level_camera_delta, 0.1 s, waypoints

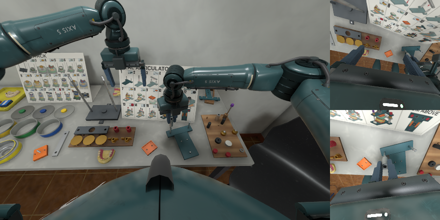R 28 411 329, -1 100 0, 96 1 30, 15. L -140 263 391, 0 100 0, 100 0 3, 110. Base. Head -2 47. Camera 533, 0 73 69, 100 0 0

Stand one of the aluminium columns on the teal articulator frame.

R500500500500501499496 L500500500 B501500500
